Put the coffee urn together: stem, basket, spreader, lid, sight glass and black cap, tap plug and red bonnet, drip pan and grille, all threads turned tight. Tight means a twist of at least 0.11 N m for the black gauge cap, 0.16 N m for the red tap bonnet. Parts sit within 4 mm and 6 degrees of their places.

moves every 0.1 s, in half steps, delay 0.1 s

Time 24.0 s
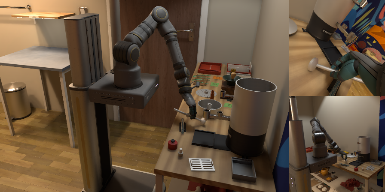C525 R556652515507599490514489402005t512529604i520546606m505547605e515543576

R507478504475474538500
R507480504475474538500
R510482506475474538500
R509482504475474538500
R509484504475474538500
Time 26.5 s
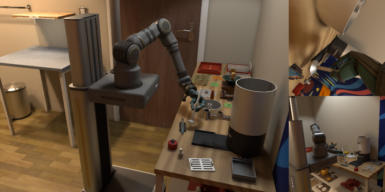C525 R559644518463527411592499461005t512529604i520546606m505546605e519559583

R499512498
R499508498
hold
hold
hold
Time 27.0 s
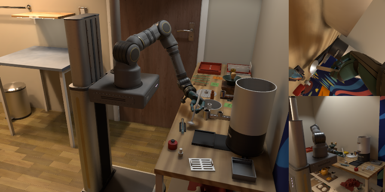C525 R559646518463526411592500462005t512529604i520546606m505546605e519561583

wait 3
R499506498
R499512498
R499514498
R501514498t500505499m500498499
Rt500502500i500499500m500499500
Rt500499500i500501500m500501500
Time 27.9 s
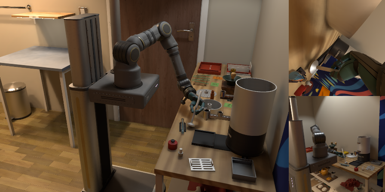C525 R559648518463526411592499462005t512529604i520546606m505546605e520563583

R499502498t500499500i500502500m500502500
R499500498501500502500t500498500i500502500m500502500
R499500498t500498500i500503500m500503500
Rt501495500i500507500m500506500
Rt501494500i500509500m500508500
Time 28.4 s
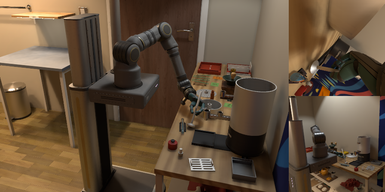C525 R559648518463526411592500462011t512526605i520549606m505550605e520563583

Rt501496500i500507499
hold
hold
hold
hold
hold
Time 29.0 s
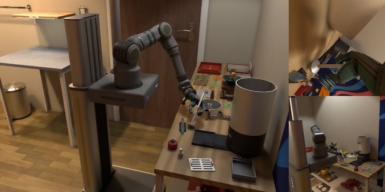C525 R559649518463526411592500462023t513522605i520557605m505557605e520563583

R500502500505500497500
R503504503512502492500
R503508505518502489500
R504508507522502488500
R504508507522502488500
R504506507522502488500
